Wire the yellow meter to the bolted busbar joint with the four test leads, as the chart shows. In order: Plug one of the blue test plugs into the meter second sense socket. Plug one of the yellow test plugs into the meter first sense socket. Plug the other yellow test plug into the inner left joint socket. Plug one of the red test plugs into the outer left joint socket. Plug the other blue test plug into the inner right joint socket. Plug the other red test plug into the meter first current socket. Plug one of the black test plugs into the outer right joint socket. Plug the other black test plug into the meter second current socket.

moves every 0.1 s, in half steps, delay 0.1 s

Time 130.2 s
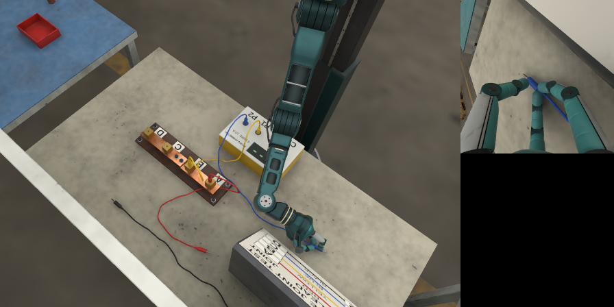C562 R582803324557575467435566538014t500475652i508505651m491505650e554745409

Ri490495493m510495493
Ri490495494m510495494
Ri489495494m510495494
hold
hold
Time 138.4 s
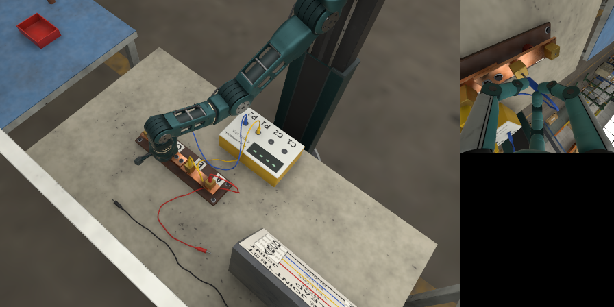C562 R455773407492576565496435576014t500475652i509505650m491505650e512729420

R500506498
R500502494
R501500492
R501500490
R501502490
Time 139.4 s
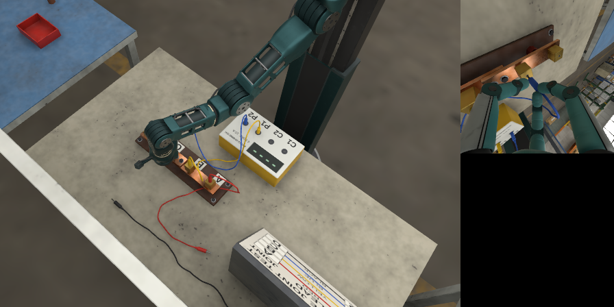C562 R455774405492576565496435576014t500475652i509505650m491505650e512727418

hold
R500504500
R500510500
R500516500
R500522500
R498522500
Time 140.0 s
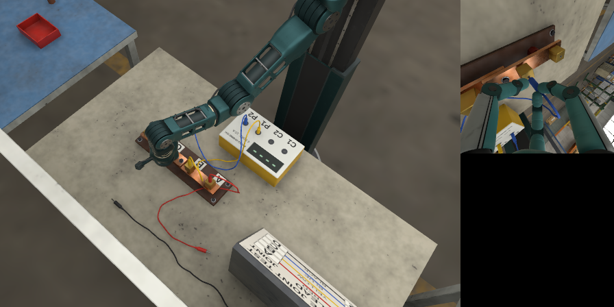C562 R455776404492575565496434575014t500475652i509505650m491505650e512727418

R500524500
R500528502
R500526502
R500518500500500498500
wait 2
R500508502
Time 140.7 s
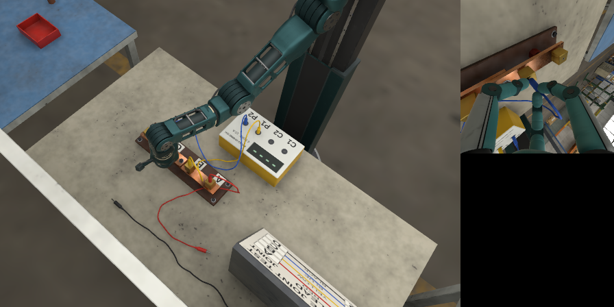C562 R455777404492575565496434575015t500475652i509505650m490506649e512727418

R500500502
R500496502
R500494500
hold
hold
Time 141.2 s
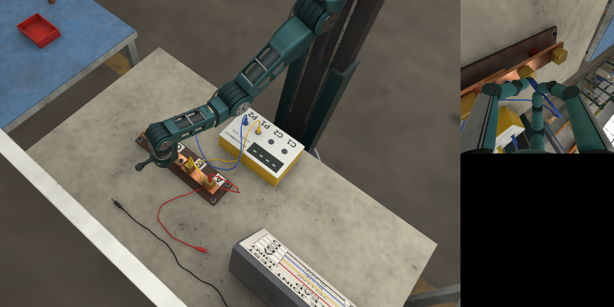C562 R455777404492575565496434575014t500475652i509505650m491505650e512728418

hold
Ri505503499m494503499
Ri509505499m491505499
Ri509505499m491505499
Ri509505501m491505501
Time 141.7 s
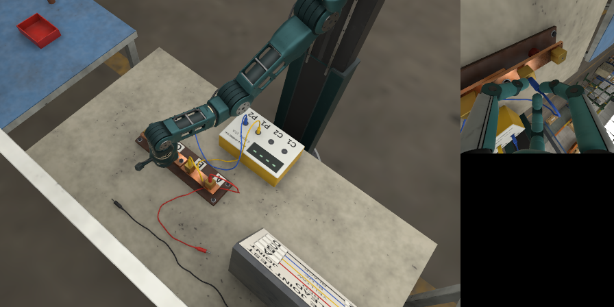C562 R455776404492576565496435576024t500475652i515509649m484509648e512727418

Ri502501502m498501502
Ri499499503m502499503
Ri497498502m504498503
hold
hold
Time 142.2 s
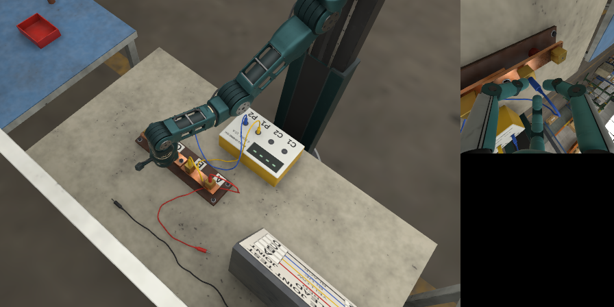C562 R455776404492576565496435575025t500475652i516509652m484509652e512728418

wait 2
R501484490
R502466480
R503442468
R503430464
R497430468498500500500
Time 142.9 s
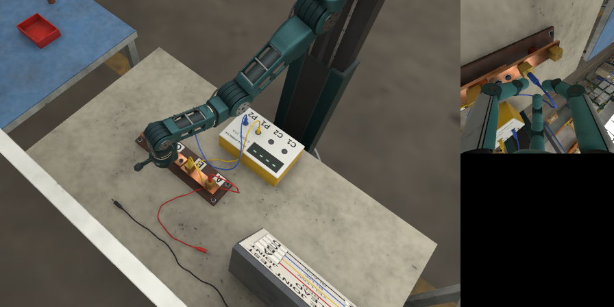C562 R455768400492576565496435576025t500475652i516509652m484509652e511722414

R490442481492498501500
R475458490484494503500
R462474497474492506500
R454486504468490507500
R453490512466490507500
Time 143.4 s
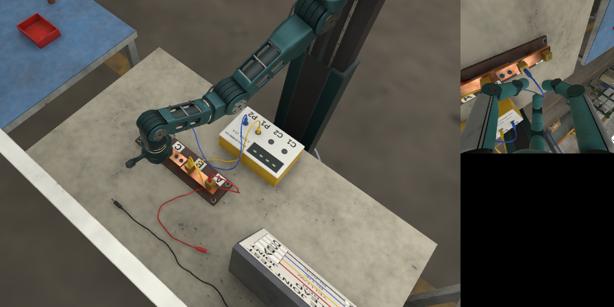C562 R450757395487584553494446584025t500475652i516509652m484509652e507719417

R458488522464488507500
R464484531465488509500
R473478538467488509500
R479476544467486509500
R486478545467484509500
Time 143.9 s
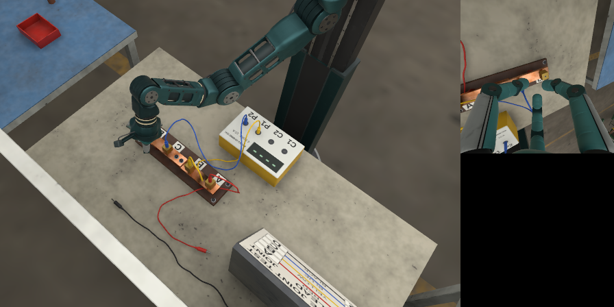C562 R440752401476594524487473595025t500475652i516509652m484509652e504726431

R489482543469484509500
R493486537471484508500
R494488531473486508500
R494490525475488508500
R496492520479492508500
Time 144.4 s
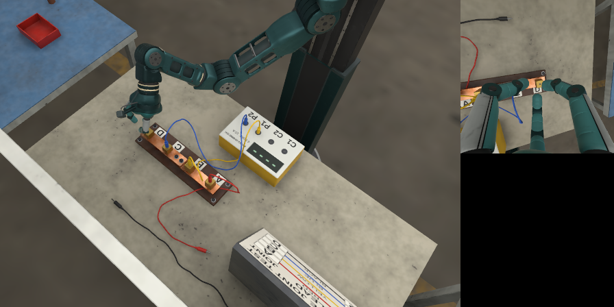C562 R437748410467594494475498597025t500475652i516509652m484509652e504732444

R495494514483494507500
R497496510486496505500
R497498506490498503500
hold
R500500500500500500500
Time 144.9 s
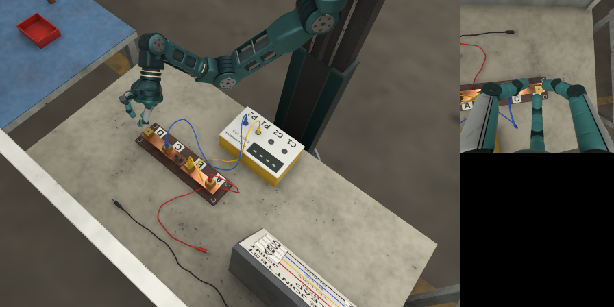C562 R436747413463591480470509595025t500475652i516509652m484509652e505734449

hold
B501500500
B508500499
B521500498
B536500496
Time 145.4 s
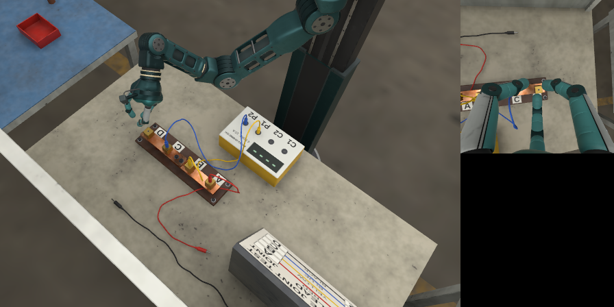C562 R435746412463591480471509595025t500475652i516509652m484509652e503734447

B549500494
B558500493
B562500493
B561499492
B556499492
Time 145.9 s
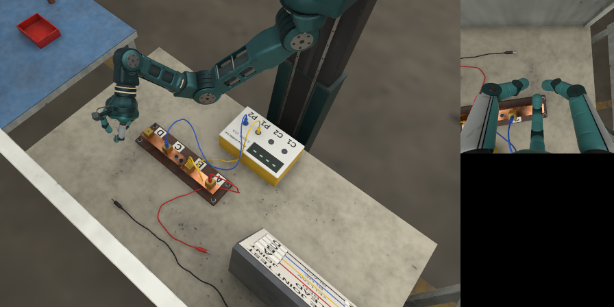C562 R415747394463591481472509596025t500475652i516509652m484509652e483734427

B546500495
B533500499
B518500498
hold
hold
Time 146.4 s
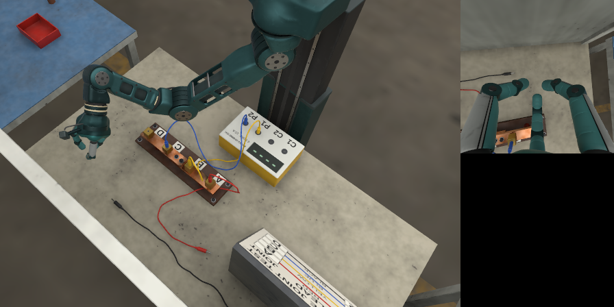C562 R401748383463591482474508596025t500475652i516509652m484509652e472734417

hold
hold
hold
hold
hold
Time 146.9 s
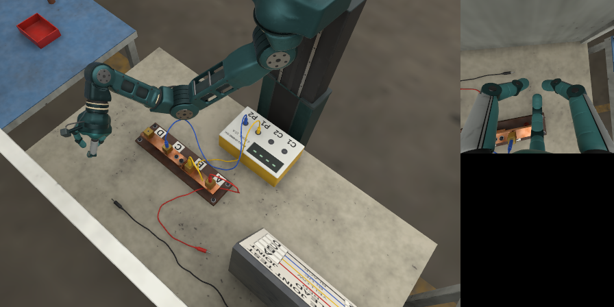C562 R402747384463591482474509596025t500475652i516509652m484509652e472734418

hold
hold
hold
R517508485498496494500
R535516467493490491500
